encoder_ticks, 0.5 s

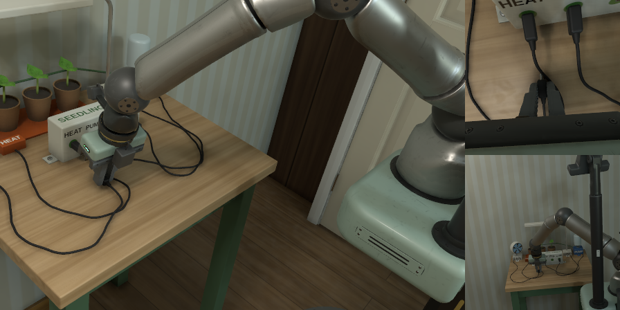R joints -55 54 -11 81 -5 36 56, 507 451 796, 26 -1 -97, -4 -100 0, 13. Torso joints 496. Camera -85 917 1390, 46 -69 -56, -74 -64 18
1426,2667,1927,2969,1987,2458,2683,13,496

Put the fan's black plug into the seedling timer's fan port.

1466,2592,1938,3007,1981,2481,2622,0,496
